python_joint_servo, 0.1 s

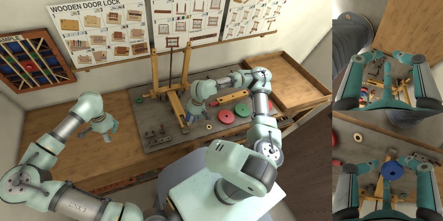R joints 95 48 -92 128 128 -108 49, 391 -200 989, 0 0 -100, 43 90 0, 53, tips 0 -31 145, 33 15 146, -34 15 146. L joints 109 46 -98 105 141 -113 -39, 474 232 1074, 0 0 -100, 71 71 0, 27, tips 0 22 146, 19 -11 146, -19 -11 146. Torso joints 382. Base. Camera 48 185 1780, 48 -29 -83, -50 -86 2
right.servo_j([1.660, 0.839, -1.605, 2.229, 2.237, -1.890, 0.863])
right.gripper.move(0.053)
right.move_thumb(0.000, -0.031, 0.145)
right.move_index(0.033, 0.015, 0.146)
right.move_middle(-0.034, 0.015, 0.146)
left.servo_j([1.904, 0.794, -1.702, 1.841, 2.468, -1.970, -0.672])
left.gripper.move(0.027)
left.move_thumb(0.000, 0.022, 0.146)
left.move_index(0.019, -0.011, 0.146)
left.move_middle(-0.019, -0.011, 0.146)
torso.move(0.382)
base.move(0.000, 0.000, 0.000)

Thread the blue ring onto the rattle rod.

right.servo_j([1.660, 0.840, -1.605, 2.232, 2.237, -1.890, 0.864])
right.gripper.move(0.038)
right.move_thumb(0.000, -0.030, 0.145)
right.move_index(0.022, 0.013, 0.143)
right.move_middle(-0.022, 0.013, 0.144)
left.servo_j([1.906, 0.794, -1.703, 1.844, 2.468, -1.970, -0.670])
left.move_index(0.018, -0.010, 0.146)
left.move_middle(-0.018, -0.010, 0.146)
base.move(0.004, 0.008, 0.010)
